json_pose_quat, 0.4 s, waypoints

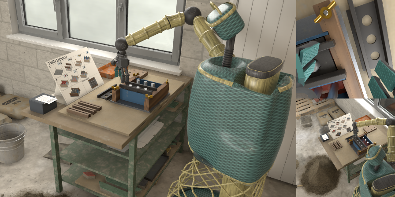R 775 -53 894, -1 0 -100, 92 -40 -1, 96. Base. Camera -481 1338 1654, 54 -72 -43, -79 -61 5
{"arm": {"position": [0.775, -0.053, 0.894], "rotation": [0.001, -0.836, -0.549, 0.004], "gripper": 0.096}, "base": [0.000, 0.000, 0.000]}

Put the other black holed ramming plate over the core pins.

{"arm": {"position": [0.841, -0.040, 0.867], "rotation": [-0.001, -0.670, -0.742, 0.000]}}
